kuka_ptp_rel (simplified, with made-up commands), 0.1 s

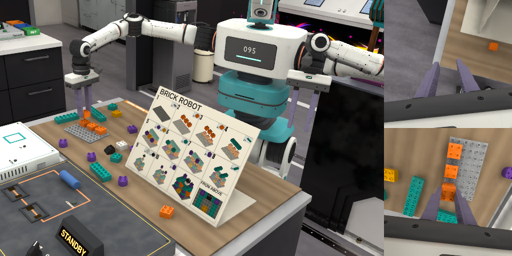R joints 108 70 -119 72 -80 81 -83, 468 -541 76, 0 1 -100, 99 -12 -1, 31. L joints 105 70 -78 134 -88 98 70, 387 281 227, 34 4 -94, 12 -99 0, 40. Torso joints 367. Base. Camera 1538 515 748, -79 -42 -44, -49 87 6

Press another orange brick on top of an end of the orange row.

R: PTP_REL {A1 -0.23, A2 -0.14, A3 -0.01, A4 -0.25, A5 0.08, A6 -0.19, A7 -0.13}
R: GRIP(14.5)
L: PTP_REL {A1 -0.03, A2 0.02, A3 0.01, A4 -0.03, A5 -0.01, A6 -0.01, A7 -0.05}
